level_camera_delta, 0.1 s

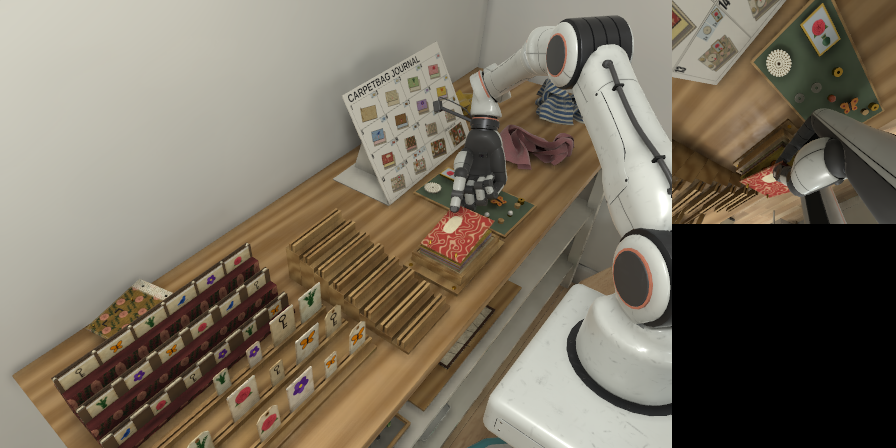R 252 749 928, -42 31 -85, 31 93 18, 0, tips 21 56 175, 24 74 178, 9 64 89, -14 61 79, -31 60 72. Base. Camera 1634, -2 65 76, 100 3 0

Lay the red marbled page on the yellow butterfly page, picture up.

R500498499503499497500t506532486i506468484m500500500r500500500l501500500 B500500500
